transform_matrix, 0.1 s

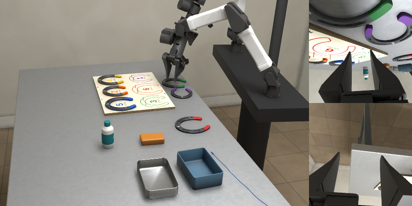R 357 -228 104, 38 8 -92, -21 98 0, 75. L 499 181 56, 36 55 -75, -86 52 -2, 35. Camera 748 1897 778, -9 -89 -44, -100 9 2
right matrix: -0.902 -0.207 0.380 0.357 -0.190 0.978 0.080 -0.228 -0.388 0.000 -0.922 0.104; gripper: 0.075
left matrix: -0.375 -0.856 0.355 0.499 -0.653 0.516 0.554 0.181 -0.658 -0.024 -0.753 0.056; gripper: 0.035

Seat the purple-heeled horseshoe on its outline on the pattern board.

right matrix: -0.905 -0.194 0.380 0.352 -0.179 0.981 0.074 -0.231 -0.387 -0.001 -0.922 0.103
left matrix: -0.388 -0.855 0.346 0.486 -0.628 0.519 0.579 0.185 -0.674 0.007 -0.738 0.043
